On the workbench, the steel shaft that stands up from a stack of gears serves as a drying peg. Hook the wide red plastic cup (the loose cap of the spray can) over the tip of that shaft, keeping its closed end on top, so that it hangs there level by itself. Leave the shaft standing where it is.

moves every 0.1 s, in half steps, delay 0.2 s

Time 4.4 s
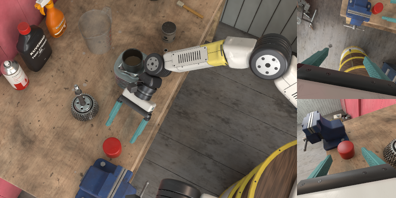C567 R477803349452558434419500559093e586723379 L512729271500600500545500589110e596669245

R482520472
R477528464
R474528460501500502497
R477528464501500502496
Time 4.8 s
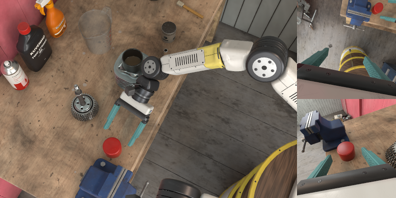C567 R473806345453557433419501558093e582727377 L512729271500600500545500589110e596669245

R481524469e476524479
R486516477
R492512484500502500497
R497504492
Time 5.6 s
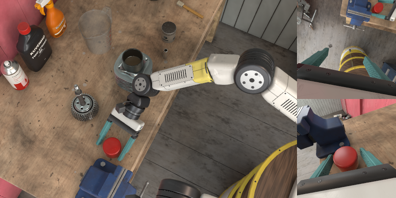C567 R467813336452557433419500558084e577732372 L512729271500600500545500589110e596669245

R503500501500500500497
hold
R504498499501500502497
hold
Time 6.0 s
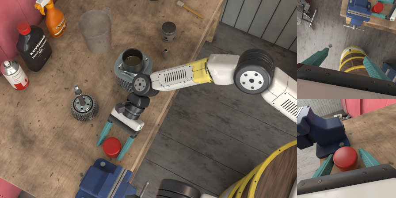C567 R467814336452557433419500558078e577733372 L512729271500600500545500589110e596669245

R502498499500500500497
hold
R503498501500500500497
hold
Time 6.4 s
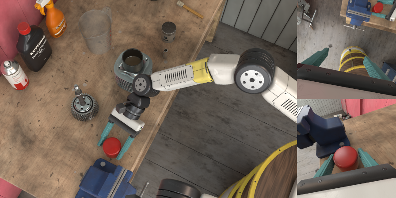C567 R467814336452557433419500558072e577732372 L512729271500600500545500589110e596669245

R502498499500500500497
hold
R502498499500500500497
hold
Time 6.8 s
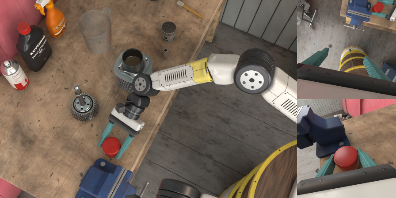C567 R467814336452557433419500558066e577732372 L512729271500600500545500589110e596669245

hold
hold
R503474501
R499446504500502500500
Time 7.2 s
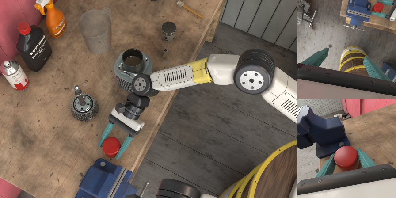C567 R467814336452557433419500558064e577732372 L512729271500600500545500589110e596669245

R493426511500510500500
R489418518500520500500
R485416524500528500500
R480418528500532500500
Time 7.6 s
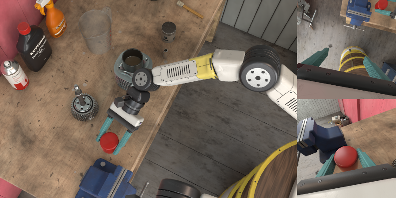C567 R465799338447557437424500565064e581722371 L512729271500600500545500589110e596669245

R478426533500536500500
R478434533500538500500
R478440535501536502500
R477442538501536502500
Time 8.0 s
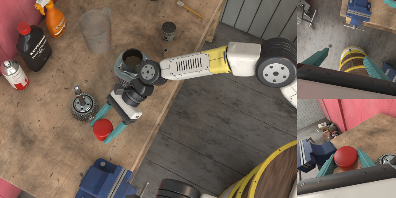C567 R460783345432557454444500583064e587709367 L512729271500600500545500589110e596669245

R475444538500536500500
R474446541500536500500
R471448546500536500500
R469446551500538500500
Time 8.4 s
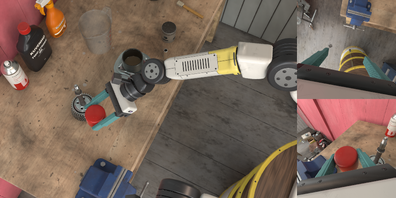C567 R454771354422557474468500595064e589701359 L512729271500600500545500589110e596669245

R465448559500536500500
R461452564500532500500
R460466562502524499500
R464480555503514501500
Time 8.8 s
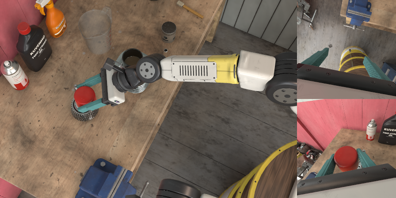C567 R446760367418557495495501600064e584701347 L512729271500600500545500589110e596669245

R475498543
R483508531
R493506515
hold
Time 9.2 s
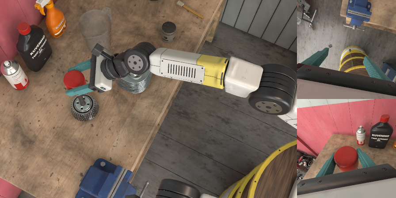C567 R439758377418557500501500600064e578709347 L512729271500600500545500589110e596669245

hold
hold
R503518501
R503538501e490516501
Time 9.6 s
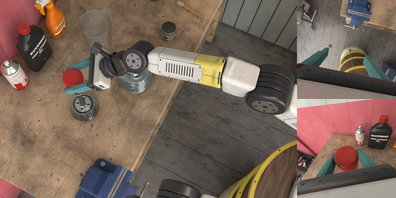C567 R439759377418557501501500600064e577709347 L512729271500600500545500589110e596669245

R503544501
R502540499
R503536501
R504528501
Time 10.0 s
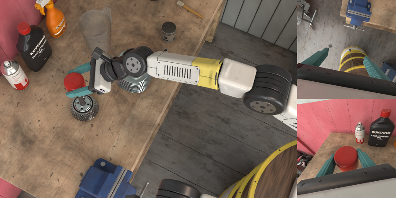C567 R438768377418557500501500600064e576711348 L512729271500600500545500589110e596669245

R504520501
R504512501
hold
hold
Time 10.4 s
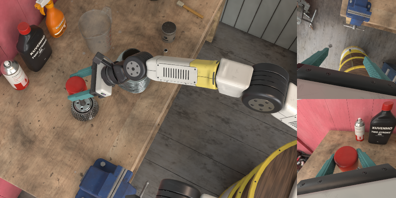C567 R438773378418557501501500600064e576713350 L512729271500600500545500589110e596669245

R503500501500500500522
hold
hold
hold
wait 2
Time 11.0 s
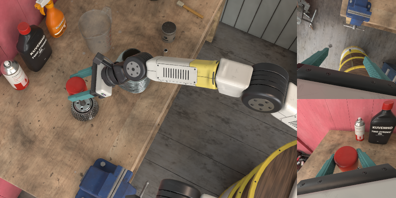C567 R438773378418557501501500600079e576713350 L512729271500600500545500589110e596669245

R508494497500500500510
R525480498
R547464501
R566450502
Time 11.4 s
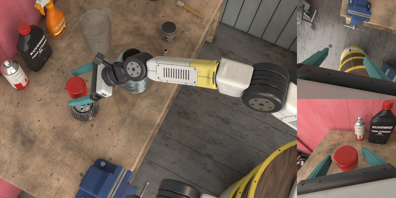C567 R440772377418557501501500600096e578710350 L512729271500600500545500589110e596669245

R574444500
R572442500
R568446500
R557454499
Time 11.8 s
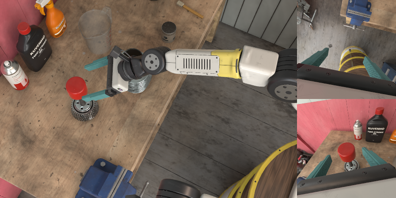C567 R455760377418557501501500600096e592695351 L512729271500600500545500589110e596669245

R542466498
R523482500
hold
hold
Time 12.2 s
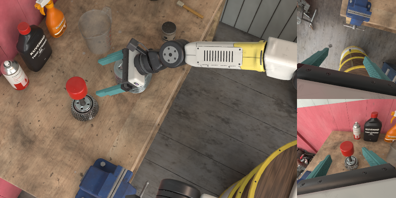C567 R464753377418557501501500600096e600688351 L512729271500600500545500589110e596669245

hold
hold
hold
hold
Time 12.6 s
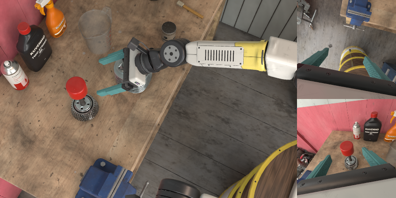C567 R464753377418557501501500600096e600688351 L512729271500600500545500589110e596669245

hold
hold
hold
hold
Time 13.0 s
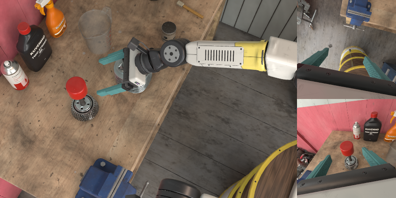C567 R464753377418557501501500600096e600688351 L512729271500600500545500589110e596669245

hold
hold
hold
hold
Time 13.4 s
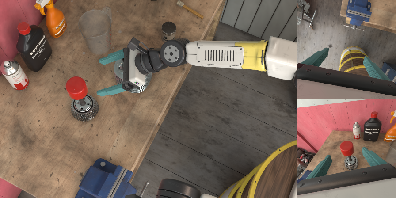C567 R464753377418557501501500600096e600688351 L512729271500600500545500589110e596669245

done
